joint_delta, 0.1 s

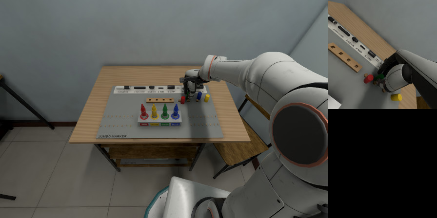R joints -15 5 116 8 26 -27, 603 186 871, 0 1 -100, 92 39 0, 14, tips 22 49 176, 34 85 178, 9 85 178, -14 57 88, -30 57 79. Torso joints 374. Camera 15 177 1435, 61 16 -78, 26 -97 0

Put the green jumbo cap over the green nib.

R500500500500500500486t501508498i499496499m500495498r500501496l500501497
